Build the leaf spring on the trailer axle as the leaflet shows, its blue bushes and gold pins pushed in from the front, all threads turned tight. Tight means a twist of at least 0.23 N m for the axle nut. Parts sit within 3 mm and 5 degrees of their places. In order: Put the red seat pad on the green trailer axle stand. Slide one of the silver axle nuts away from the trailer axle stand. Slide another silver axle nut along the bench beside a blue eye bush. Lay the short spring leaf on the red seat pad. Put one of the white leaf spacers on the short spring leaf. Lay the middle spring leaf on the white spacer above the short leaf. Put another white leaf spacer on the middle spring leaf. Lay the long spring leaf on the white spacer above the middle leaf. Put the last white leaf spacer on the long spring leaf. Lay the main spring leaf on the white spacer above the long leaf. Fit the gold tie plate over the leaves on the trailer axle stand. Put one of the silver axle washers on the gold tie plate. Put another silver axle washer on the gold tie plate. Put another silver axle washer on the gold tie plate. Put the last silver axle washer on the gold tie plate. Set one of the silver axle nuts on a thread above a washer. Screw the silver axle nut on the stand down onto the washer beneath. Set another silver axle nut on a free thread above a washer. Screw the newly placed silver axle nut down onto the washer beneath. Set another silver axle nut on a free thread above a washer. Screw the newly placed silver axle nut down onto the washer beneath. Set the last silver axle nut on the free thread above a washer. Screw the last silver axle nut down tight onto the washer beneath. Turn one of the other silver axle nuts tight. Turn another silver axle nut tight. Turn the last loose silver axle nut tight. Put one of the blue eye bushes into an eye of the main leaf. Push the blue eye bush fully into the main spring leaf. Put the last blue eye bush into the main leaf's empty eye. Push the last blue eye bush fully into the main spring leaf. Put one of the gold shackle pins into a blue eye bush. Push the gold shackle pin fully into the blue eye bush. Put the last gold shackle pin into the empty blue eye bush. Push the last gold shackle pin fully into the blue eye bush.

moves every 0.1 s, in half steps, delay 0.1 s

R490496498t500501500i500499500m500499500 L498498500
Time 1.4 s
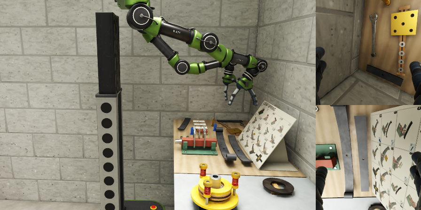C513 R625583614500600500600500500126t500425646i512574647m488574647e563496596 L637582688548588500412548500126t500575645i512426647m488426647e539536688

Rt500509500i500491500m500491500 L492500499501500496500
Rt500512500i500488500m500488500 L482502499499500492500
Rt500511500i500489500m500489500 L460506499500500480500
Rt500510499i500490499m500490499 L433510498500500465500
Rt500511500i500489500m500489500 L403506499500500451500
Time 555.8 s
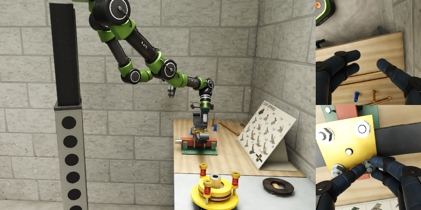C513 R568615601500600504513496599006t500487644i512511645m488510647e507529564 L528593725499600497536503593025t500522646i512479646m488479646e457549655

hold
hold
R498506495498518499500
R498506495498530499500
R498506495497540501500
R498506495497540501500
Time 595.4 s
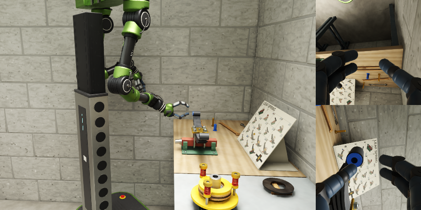C513 R546601649600496498496400500034t500474645i512525647m488525647e450552583 L471586736538589475538510592033t500525645i512476646m488476646e375554684

R479448501
R493472501
R499490501
hold
hold
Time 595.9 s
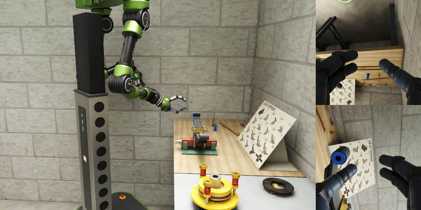C513 R542593649600496498496400500034t500474645i512525647m488525647e452550576 L471586736538589475538510592033t500525645i512476646m488476646e375554684

hold
B501500497
B503501489
B507501476
B511502463
B515502451
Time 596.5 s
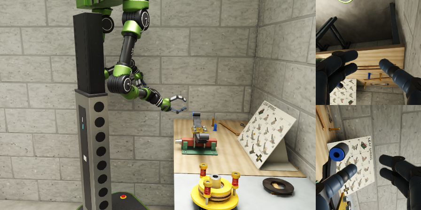C513 R542593646600496495496400500034t500474645i512525647m488525647e450550577 L474585735538589474541510591033t500525645i512476646m488476646e377554686

B517503441
B520502432
B521502425
B523502421
B523503419
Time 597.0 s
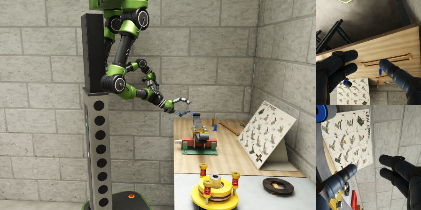C513 R546593627596496473496400501034t500474645i512525647m488525647e441550578 L498586728531589466559510580033t500525645i512476646m488476646e393554701

B524503419
B523503421
B521502426
B519502433
B517502441
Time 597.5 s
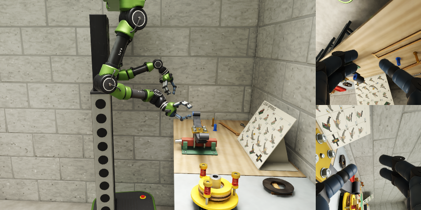C513 R544593600585496448497400502034t500474645i512525647m488525647e429550583 L527586711520589459579510560033t500525645i512476646m488476646e418554714

B514502452
B510502463
B507501476
B503501489
hold
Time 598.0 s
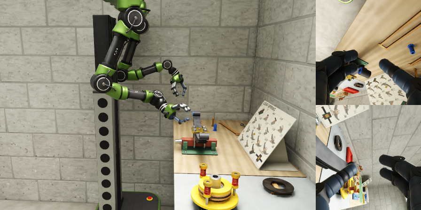C513 R540593585576496435497400503034t500474645i512525647m488525647e424550587 L540586697513589456588510547033t500525645i512476646m488476646e433554718

hold
hold
hold
hold
hold
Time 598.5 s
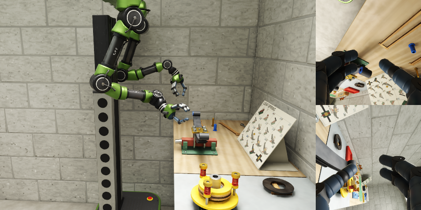C513 R539593585575496434497400503034t500474645i512525647m488525647e423550587 L540586697513589456588510547033t500525645i512476646m488476646e433554718

L514508498504502500500
L533518494508506501500
L566536486514512502500
L597554479520516502500
L624568472526520503500
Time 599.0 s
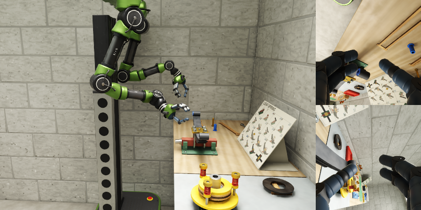C513 R539593585575496434497400503034t500474645i512525647m488525647e424550587 L545588696512590459589509544033t500525645i512476646m488476646e439556719

L636574470530522502500
L640576470530524502500
L640576470530524502500
L638576470530524502500
L636576470530524502500
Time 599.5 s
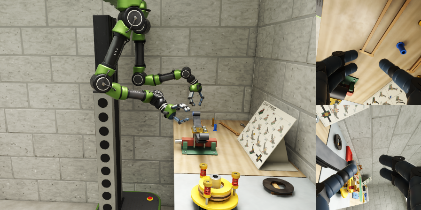C513 R540593585575496434497400503034t500474645i512525647m488525647e424550587 L572604691504597476595503531033t500525646i512476646m488476646e469561716

L632574471530524502500
L624570472528522501500
L597554479522518501500
L568538486514512500500
L533518494508506497500
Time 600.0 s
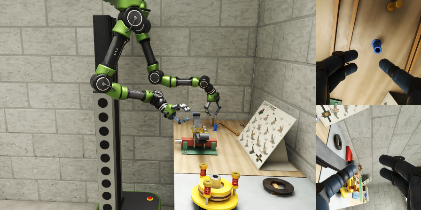C513 R540593585575496434497400503034t500474645i512525647m488525647e424550587 L599619685499600497599501515033t500525646i512476646m488476646e499556708

L512506497
hold
hold
hold
L500500502
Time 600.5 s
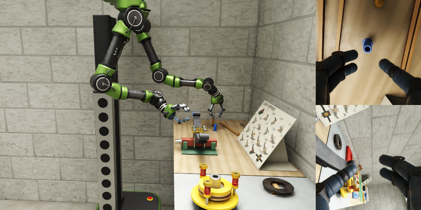C513 R539593585575496434497400503034t500474645i512525647m488525647e423550587 L604622684500600500599500512033t500525646i512476646m488476646e504554706

hold
hold
L500500502
hold
hold
